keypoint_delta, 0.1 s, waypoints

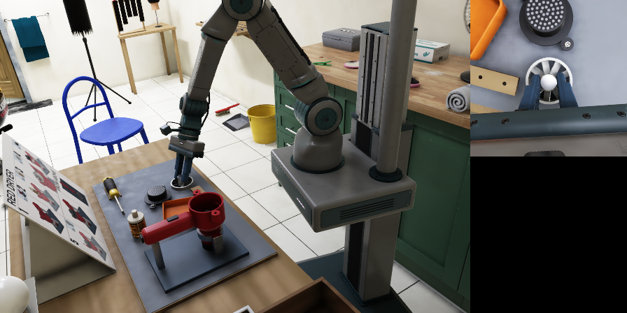R -223 606 1012, -27 91 -31, -75 0 66, 23. Base. Camera 647, -4 48 88, 100 9 0

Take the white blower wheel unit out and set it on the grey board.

R499499499485502517519502487 B500500500
